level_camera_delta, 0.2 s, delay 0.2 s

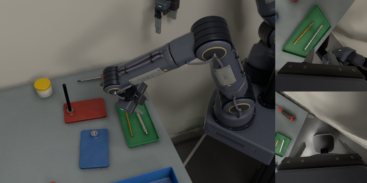R 109 765 1124, 0 100 0, 57 0 82, 110. L 11 868 772, 39 86 33, 48 -49 73, 45. Camera 975, -1 72 69, 100 1 0

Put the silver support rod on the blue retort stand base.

R500500500500500500500 L488514532468548521500
